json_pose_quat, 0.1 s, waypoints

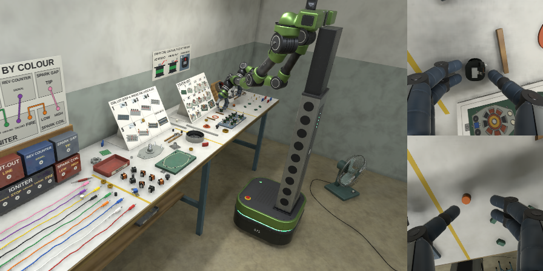R 549 -270 92, 0 0 -100, -20 -98 0, 44, tips 0 -31 145, 12 30 147, -12 31 147. L 564 -64 33, 0 0 -100, 36 93 0, 38, tips 0 28 146, 12 -27 147, -12 -27 147. Base. Camera -439 2006 914, 43 -78 -45, -85 -52 9
{"right": {"position": [0.549, -0.270, 0.092], "rotation": [0.002, -0.995, 0.100, 0.000], "gripper": 0.044, "thumb": [0.000, -0.031, 0.145], "index": [0.012, 0.030, 0.147], "middle": [-0.012, 0.031, 0.147]}, "left": {"position": [0.564, -0.064, 0.033], "rotation": [0.000, 0.186, 0.983, 0.000], "gripper": 0.038, "thumb": [0.000, 0.028, 0.146], "index": [0.012, -0.027, 0.147], "middle": [-0.012, -0.027, 0.147]}, "base": [0.000, 0.000, 0.000]}

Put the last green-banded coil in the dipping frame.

{"right": {"position": [0.549, -0.271, 0.092], "rotation": [0.001, -0.995, 0.097, -0.001], "gripper": 0.043}, "left": {"position": [0.564, -0.064, 0.021], "rotation": [0.000, 0.186, 0.983, 0.003]}, "base": [0.000, -0.001, 0.000]}
